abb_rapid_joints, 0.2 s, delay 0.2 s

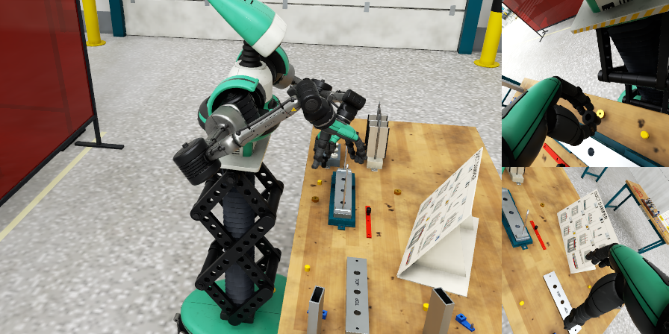R joints 119 106 -81 113 113 -92 -22, 312 -429 382, -2 -1 -100, 82 57 -2, 96, tips 15 -12 123, 21 106 124, 4 106 125, -13 107 122, -28 104 102. L joints 51 37 -58 119 97 -90 -58, 273 23 154, -1 0 -100, 67 74 -1, 18, tips 15 -29 124, 24 -62 126, 6 -63 125, -10 -43 56, -22 -42 51. Torso joints 345. Base. Camera 310 -1621 1012, -16 86 -49, 98 18 0
T_ROB_R: MoveAbsJ [118.7,106.2,-80.7,112.7,113.0,-92.0,-21.5], vmax, fine, tool0;
T_ROB_R: g_MoveTo 96.0;
T_ROB_R: Set_thumb [15.1,-12.1,123.1];
T_ROB_R: Set_index [21.1,105.7,124.2];
T_ROB_R: Set_middle [4.0,106.4,125.3];
T_ROB_R: Set_ring [-12.5,106.8,121.6];
T_ROB_R: Set_little [-28.1,104.4,102.2];
T_ROB_L: MoveAbsJ [51.5,36.7,-58.3,119.3,96.7,-89.7,-57.6], vmax, fine, tool0;
T_ROB_L: g_MoveTo 18.1;
T_ROB_L: Set_thumb [14.8,-29.0,124.2];
T_ROB_L: Set_index [23.9,-61.5,125.8];
T_ROB_L: Set_middle [5.8,-62.8,125.4];
T_ROB_L: Set_ring [-9.9,-42.7,55.7];
T_ROB_L: Set_little [-21.8,-42.0,51.1];
Set_torso [344.6];
Set_base [0.0,0.0,0.0];

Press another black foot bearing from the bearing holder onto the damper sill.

T_ROB_R: MoveAbsJ [118.7,106.2,-80.7,112.7,113.0,-92.0,-21.6], vmax, fine, tool0;
T_ROB_R: Set_thumb [14.9,-12.0,123.1];
T_ROB_R: Set_index [21.1,105.6,124.3];
T_ROB_R: Set_middle [3.9,106.3,125.3];
T_ROB_R: Set_ring [-12.6,106.7,121.6];
T_ROB_R: Set_little [-28.2,104.3,102.2];
T_ROB_L: MoveAbsJ [53.4,35.4,-59.0,105.6,99.2,-97.6,-77.8], vmax, fine, tool0;
T_ROB_L: g_MoveTo 3.4;
T_ROB_L: Set_thumb [16.1,-41.1,121.2];
T_ROB_L: Set_index [23.2,-55.2,123.9];
T_ROB_L: Set_middle [6.0,-57.4,123.4];
T_ROB_L: Set_ring [-10.0,-42.9,55.3];
T_ROB_L: Set_little [-21.1,-41.1,51.9];
Set_base [0.0,-0.3,0.0];
